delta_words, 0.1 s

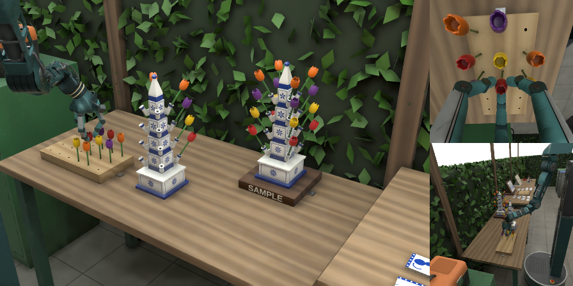R -446 721 1505, 0 100 0, -93 0 -37, 21, tips 0 -19 153, 16 9 153, -16 9 153. Base. Camera 836, -1 45 89, 100 1 0

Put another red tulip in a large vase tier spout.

R right 0 close 17t500508496i489494494m511494494 B500500500
